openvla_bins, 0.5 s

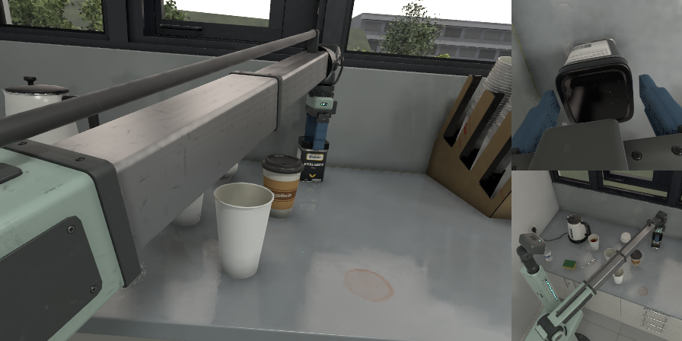R 163 -85 866, -7 94 34, 7 34 -94, 94. Camera 312, 7 -94 -34

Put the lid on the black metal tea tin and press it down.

131 88 114 128 128 128 255
